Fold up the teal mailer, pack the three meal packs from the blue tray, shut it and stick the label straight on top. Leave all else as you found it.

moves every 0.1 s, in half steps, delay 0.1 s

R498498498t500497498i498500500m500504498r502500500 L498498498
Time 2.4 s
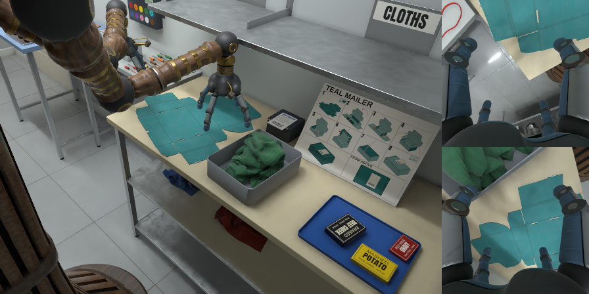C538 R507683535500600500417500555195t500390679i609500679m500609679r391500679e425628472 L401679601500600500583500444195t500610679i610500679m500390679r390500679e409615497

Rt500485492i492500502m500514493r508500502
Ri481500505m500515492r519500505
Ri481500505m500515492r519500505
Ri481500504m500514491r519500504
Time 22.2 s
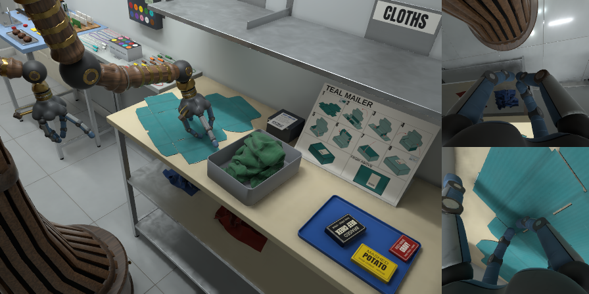C538 R488713544530595495459517590195t500368668i513500678m499641660r485500679e404611473 L344716533509600499402509516135t500515679i515500679m500360661r485500679e252600499

R483524490492496501500m502499501 L498530498
R467520485488492503500i506501503m505498501 L500530500
R452516477483486504500i512503507m510497502 L502528500
R441514470481482504500i517504508m510495503 L500528498
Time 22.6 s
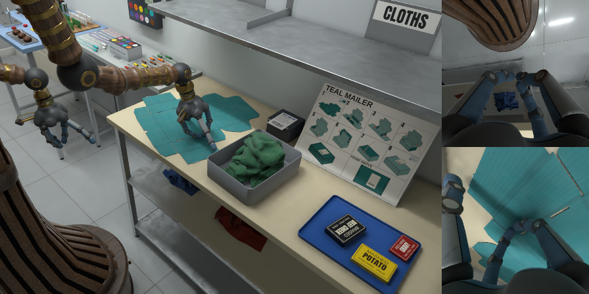C538 R483714543526597497455515588195t500368668i508499675m496642659r485500679e402612470 L344723533509600499402509516135t500515679i515500679m500360661r485500679e254602501

R435514465479480506500i517505508m510494503 L496528496
R433516463479478506500i517505508m511494503 L496526496
R435518463479478506500 L498524498
R437520464477478506500 L500522498
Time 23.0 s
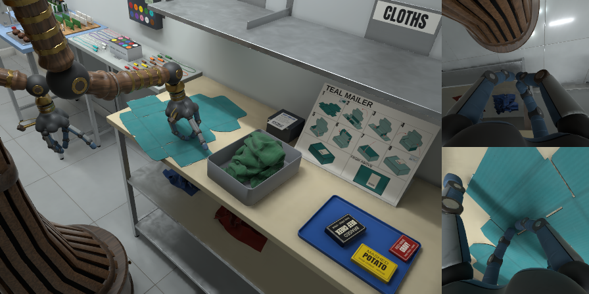C538 R471713538520598495443516581195t500368668i512501678m501639661r485500679e397614462 L344729533509600499402509516135t500515679i515500679m500360661r485500679e256603502

R437520466477478506500 L500516500
R437520466479480506500 L500510500
R445520466480482504500i504498502m497503499 L500504500
R457518472482484500500i506497503m495505498
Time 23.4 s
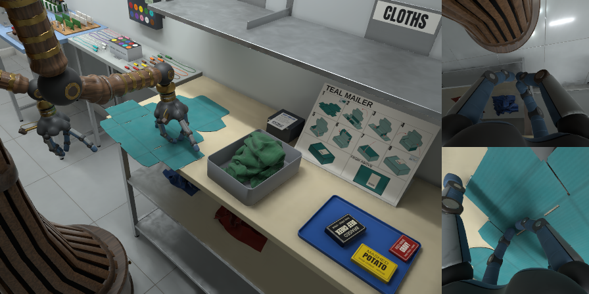C538 R459714533514599491433516572195t500368668i513501678m502639661r485500679e394615456 L344732533509600499402509516135t500515679i515500679m500360661r485500679e257604502

R472518479i508496504m493505497
R485518486488494497500i511496505m498501499
Ri513498506m503497502r500502501
Ri515500506m509496502r500504501
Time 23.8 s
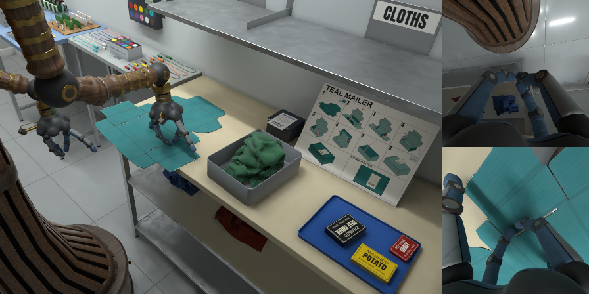C538 R457714532514599490430517569195t500368668i513498678m495643658r486498679e394615455 L344732533509600499402509516135t500515679i515500679m500360661r485500679e257604502

hold
R491518487i502503501m506496502r499502500
Ri502506502m508495503r497503501 L500500498
Ri502509502m510494503r495504502
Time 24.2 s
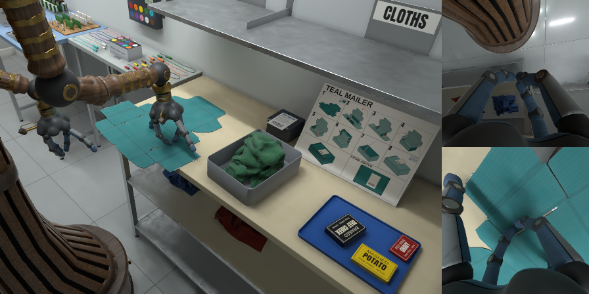C538 R457714532513599490431516570195t500368668i513497678m498641660r486499678e394615455 L344732533509600499402509516135t500515679i515500679m500360661r485500679e257604502

Ri504512503r495505502
Ri506513504m510494503r495506503
Ri509510504r495506503
hold
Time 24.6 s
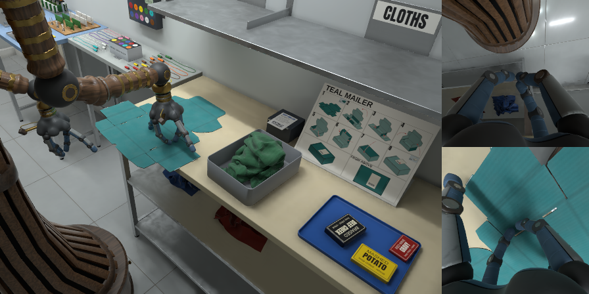C538 R457713531513599490431516570195t500368668i512504678m504640661r485501679e394615455 L344732533509600499402509516135t500515679i515500679m500360661r485500679e257604503

R489520487488492495500 L502500500
R484522482488486495500
R478522480490482495500 L502500502
R478524478490482495500i503492501m494501500r500499500 L502498504
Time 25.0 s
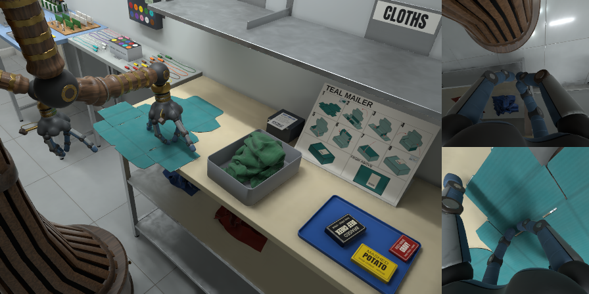C538 R455713531513599490427516566195t500368668i512506678m505639661r485501679e393615453 L344732533509600499402509516135t500515679i515500679m500360661r485500679e258604503

R482524478490486495500i506488502m490502499r501498500 L509496507
Ri508488503m490502499 L523494512
R489522485i510489503m493502499r502499500 L534492517
R493522487488496495500i510495504m500501500r501501501 L542492522
